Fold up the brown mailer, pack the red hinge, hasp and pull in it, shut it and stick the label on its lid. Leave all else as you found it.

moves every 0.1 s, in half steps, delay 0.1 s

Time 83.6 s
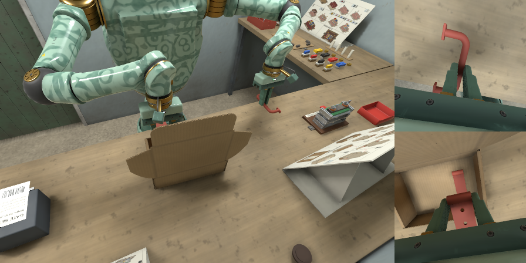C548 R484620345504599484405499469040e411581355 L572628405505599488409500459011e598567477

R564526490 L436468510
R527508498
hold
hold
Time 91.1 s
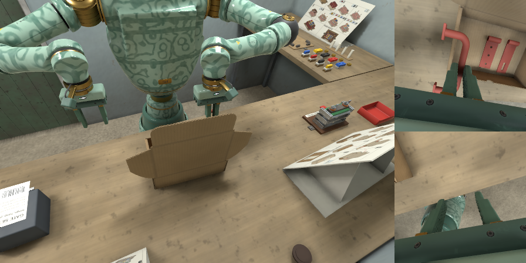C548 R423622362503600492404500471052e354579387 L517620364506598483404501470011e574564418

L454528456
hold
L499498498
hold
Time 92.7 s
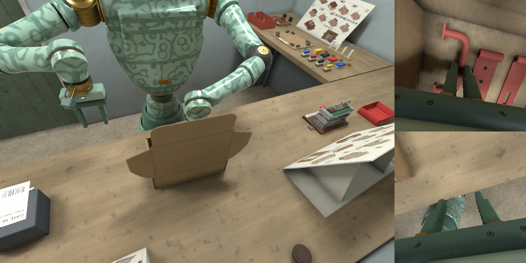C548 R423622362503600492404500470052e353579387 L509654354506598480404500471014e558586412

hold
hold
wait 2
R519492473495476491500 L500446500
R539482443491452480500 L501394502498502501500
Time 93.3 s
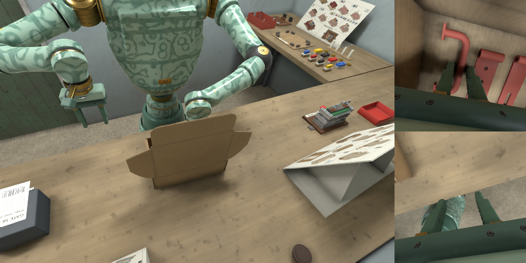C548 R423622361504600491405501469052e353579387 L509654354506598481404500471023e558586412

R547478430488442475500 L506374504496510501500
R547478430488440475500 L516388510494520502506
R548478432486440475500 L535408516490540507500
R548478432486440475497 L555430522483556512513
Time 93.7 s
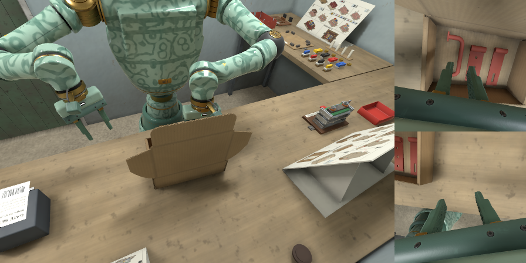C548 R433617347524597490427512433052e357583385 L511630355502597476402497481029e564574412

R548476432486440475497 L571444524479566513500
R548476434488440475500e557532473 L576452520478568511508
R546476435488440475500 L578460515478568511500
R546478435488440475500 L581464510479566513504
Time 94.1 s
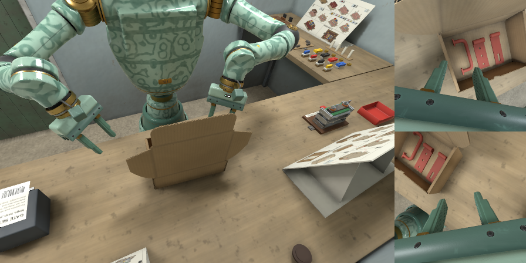C548 R442613334544590497464515408049e366589380 L525618359480592467405490528046e582574428

R547476437486442475500 L584466500479566513500
R545476437486442475500 L583468490479566513500
R542474436486442475500 L577472471478566511500
R540478441488444476500 L566472451478566511500
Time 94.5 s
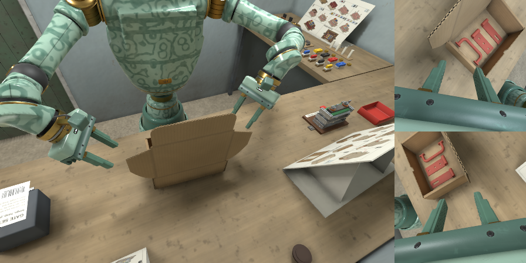C548 R451608320557581512508509401049e382590373 L542612359456585469429489570050e591576442

R528486462491464486500 L542476436478564511500
L521478428478560511500
L505486450485542505500
L497492478
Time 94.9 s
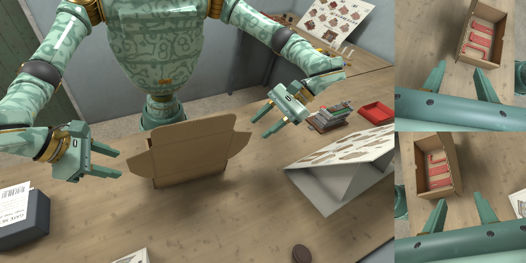C548 R456605314561577521530503405049e397583367 L550607346438576482467496594050e583577430

R501498502
hold
R503502501499500498481
R521526514 L494508502
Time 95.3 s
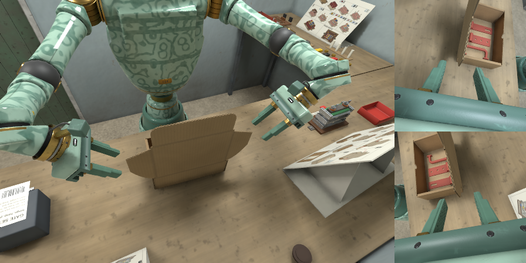C548 R456605314561577521529503404049e397583367 L550607345438576483471497596050e580575426

R546556531499500498479 L491520505497500499480
R546556531 L475542500
R528532516498500501478 L455560491500500500481
R509512503 L454554487
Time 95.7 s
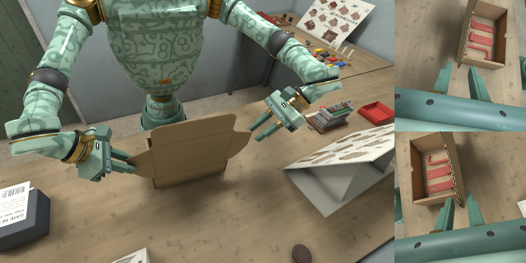C548 R464614319561576520529502404008e397591369 L547613345438577482471499596022e580578427

R501506502500500500500 L472532492500500500478
R499506511500518500500 L491512497
R497506522497540499500e446552536 L496506501500498500500
R497508528495554497500 L494506508499480498500
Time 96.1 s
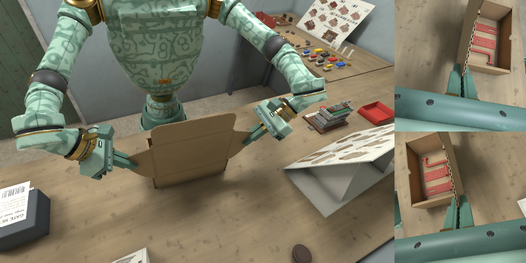C548 R464615320563577513520500402002e396593371 L542618344438577482471499596002e577582425

R500508532495554497500 L491508518497458499500
R502508531495556497500 L487508525497446499500
R506508532497556497500 L484510528498442501500
R509510529497556497500 L481510527499442503500
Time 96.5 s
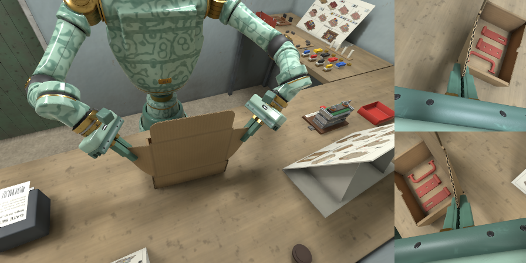C548 R463615326564575483479496402002e383603380 L540618347448576461444504583002e584585436

R511510528499556496500e491534532 L479510526499444503500
R513510527498554494500e509536527 L478512524501446504500
R516510524498554494500 L476512523501446504500
R517510522498554494500 L473514521501446504500
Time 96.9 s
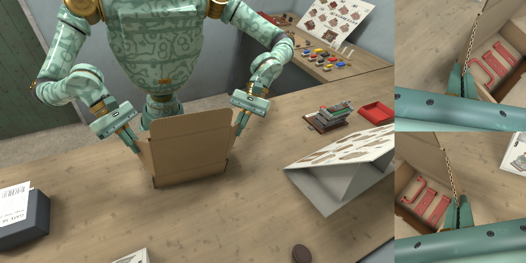C548 R465615332555571456442494419002e380610387 L536619351468573439415507553002e590586446

R521510520498554494500 L472514517500446506500
R523510520499554492500 L471516516500448506500e469540476
R524510517499554492500 L470516512500448506500
R526510515499554490500 L470516510499448509500
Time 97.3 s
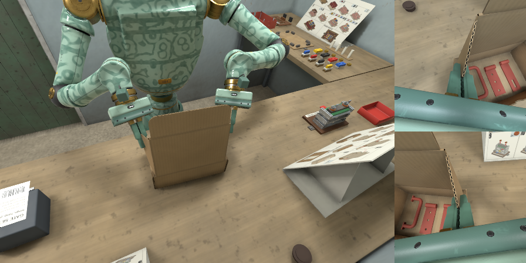C548 R468616336536566434414496449002e389618391 L531619354495568427401507513002e586592444

R525510513499554490500 L470516505499448509500
R520516517489546485500 L470516503497448511500
R514524523475534481500 L471516501495448512500
R502534527460516481500 L472520503483456507500
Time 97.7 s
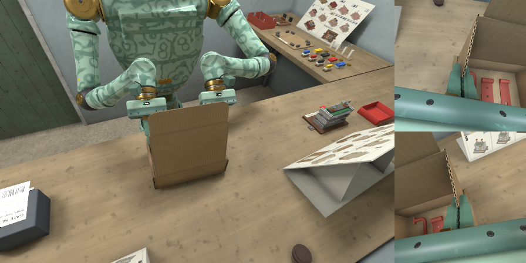C548 R472618339515557420401503484002e406626398 L526621356522564426404502473003e574603436

R495544529453500484500e414498515 L474522510469466502500
R491550526450488489500e403484504 L482530523458482494500e483534524
R490552522455484496500e419480503 L490536526454498487500e512514530
R494542514473486500500 L498542526453508479500e524502530
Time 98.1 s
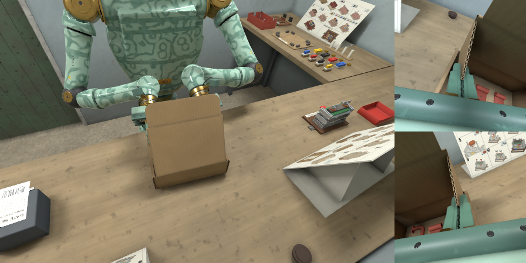C548 R470625344519521404402509482002e391626402 L522626358538542418411492455002e564613436

R499524509492492502500 L499540523457514476514e523500524
L497526522470512480500
R501506502 L493512525486506490500
L485496545497502497500
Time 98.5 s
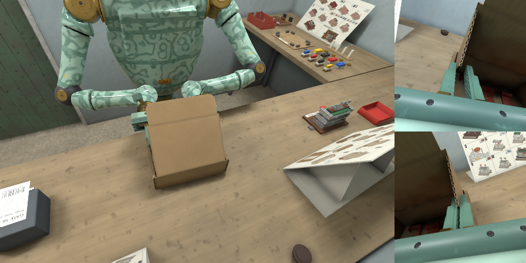C548 R470628345523512403403506477002e385625402 L521632363535515407407494464016e568613441

L478490570499502498511e498520532
L518494570505506496500e539490542
L575500550511512494512e589440549
L597496507524524490500e613390533
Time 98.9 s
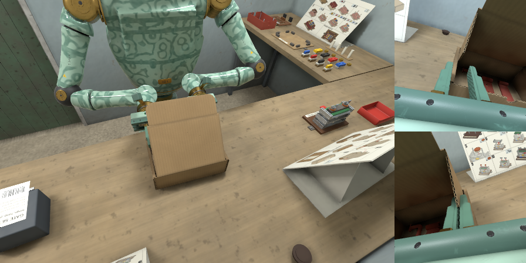C548 R470628345524512404403506477002e385624402 L522631375532516407406496467039e570615447

L584486467537536484511e605358513
L560476432546544481500e581346497
L546470416550548480511e555350489
L541466411552550479500e531358478
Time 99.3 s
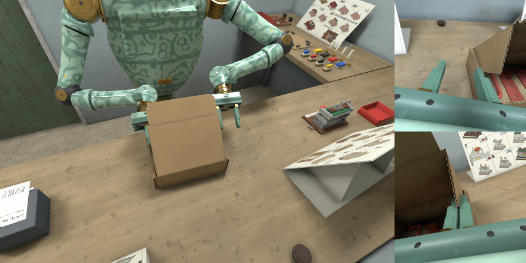C548 R470628345524512404403506477002e385625402 L538629367511539408401513494061e591589451

L537466412551552482510e509362463
L522462426545546483500e490370451
L505462444541542485500e470374438
L492466461539538485508e451376434
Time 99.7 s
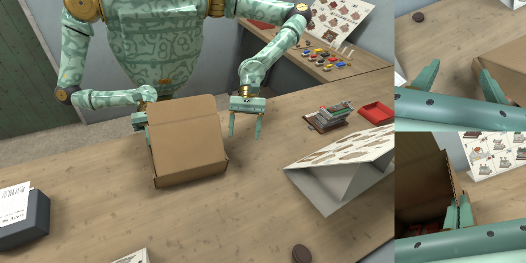C548 R470628345524512404403506477002e385624402 L544622351489567427408521533071e594562444

L475462474539538483500e446408437
L456462487541540483508e449456441
L431464501546544481500e444478436
L415462510550548480509e425474423
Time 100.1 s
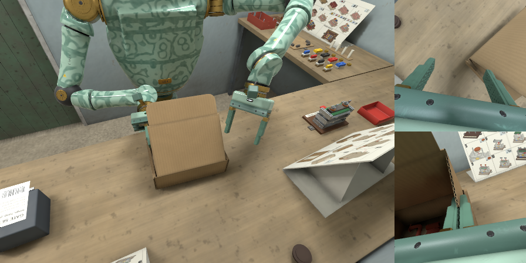C548 R470628345524512404403506477002e385624402 L538615346481587454424517562087e584543432

L404456516552552479500e404472415
Re498498501 L405456518553552481508e385476417
L407454517553552481500e371490420
L411454516550550480500e358512424
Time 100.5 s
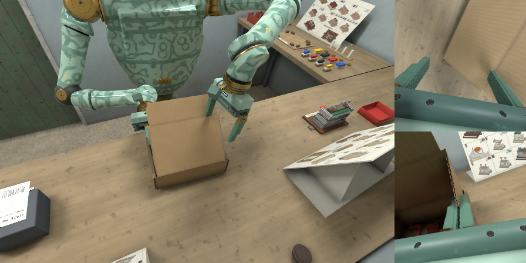C548 R470628345524512404403506477002e385624402 L520606348485599494452498588104e565538415

L435466513537538484500e389520448
L471486507
hold
hold
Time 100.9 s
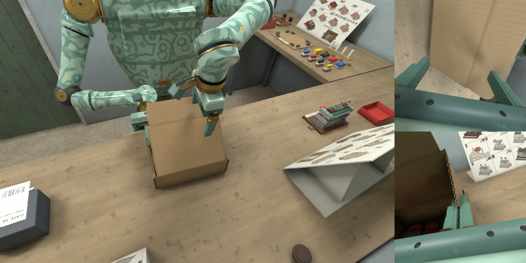C548 R470628345524512404403506477002e385625402 L509600350495598517471482594104e545540405

L500502500
hold
R500506500504498501500 L492502501502500499500
R498506501504494505500 L468502504e486514494
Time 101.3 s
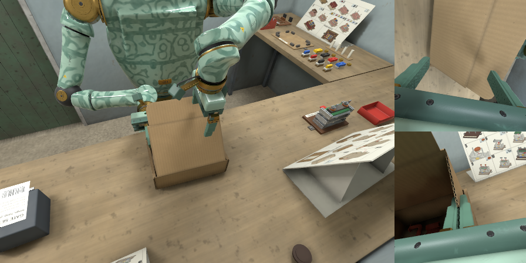C548 R470628345524512404403506477002e385625402 L509600350495598517471482594104e544540405

R496506499502492508500 L451506510e484526488
R494506500501490508500 L462518519e503526495
R496506499502492508500 L483528526e519520500
R498506501502494506500 L494540527501500502500
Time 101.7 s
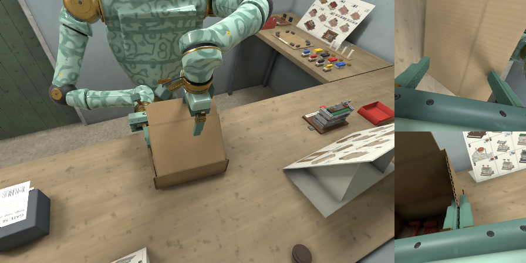C548 R469628345529511405404501471002e382622400 L501603353495598518471481594104e542544403

R498504501 L493548525
L495552525
L497554518
L500554506
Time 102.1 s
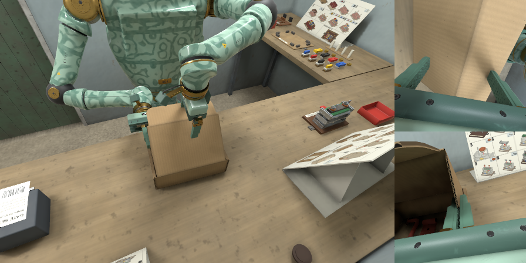C548 R469629345530512405405499470002e380621400 L500611357494598519471480594104e547548404

L504550492
R499498498503500501500 L507544481
L507536477497500499485
L505526482
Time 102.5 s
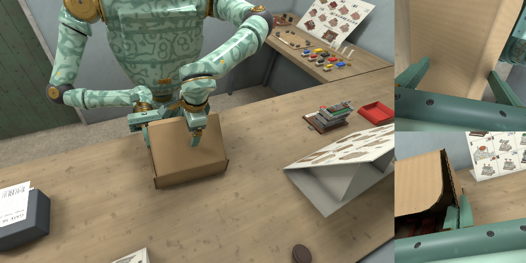C548 R469629345530513406405499469002e380621399 L500620355494598519471480594105e546555403

L503516491497500499477
L502510493
R501500502500500500510 L501510497
R499500504500500500507 L501510497
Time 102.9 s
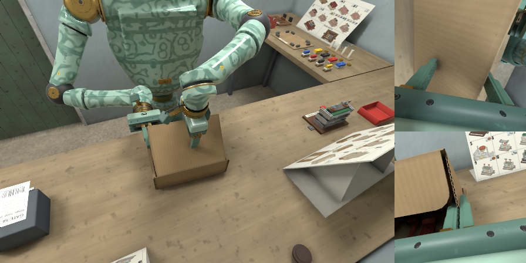C548 R469629345530513405405499470002e380621399 L501622353495598518471481594080e545557402

R497498516
R489494537
R482492556 L501508502497500499500
R482492556e481508525 L498514507489500497500
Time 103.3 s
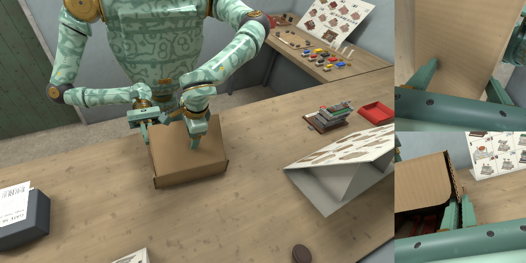C548 R467628350530513406405499470008e379622401 L501623353495598518471481594080e544557402

R476492541e476500518 L499518509482500495500
R454490513e452480507 L499522511479500494500
R431490487e431458501 L499522511481500493500
R421490475e420444498 L499522511481500493500
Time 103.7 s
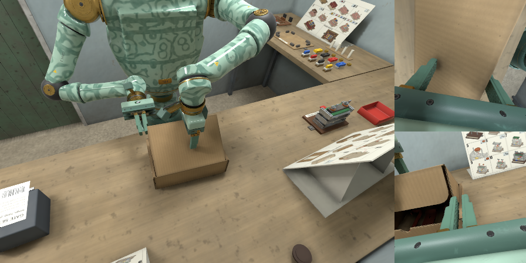C548 R459626357530513406405499469008e373621405 L500626355499600505471495596081e549557403

R429490476e430446499 L499524511482500495500
R458494488 L497526511482500495500
R486496496 L497526511486500494503
L498526513491500497500
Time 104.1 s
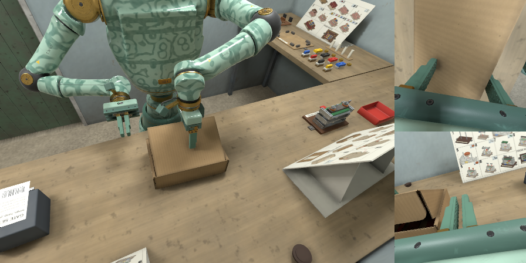C548 R448625353530513406405499469008e360611405 L500630357503599489471511595081e553556405

L499522511
L500520513
L498518513507500502512
L497516518509500501500
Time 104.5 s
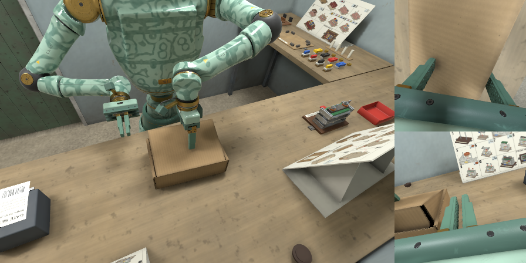C548 R448625353530513406405499470008e360611405 L499634359504599486472515595097e554557405

L496512520509500501510
L495516523
R500500500 L495520518
L498524513504500501500
